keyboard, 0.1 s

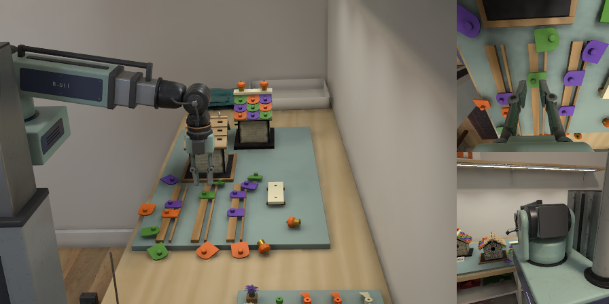R -104 658 1501, 0 100 0, 100 0 -7, 24. Base. Camera 730, -2 36 93, 100 5 0

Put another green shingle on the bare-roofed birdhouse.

> f6 s1
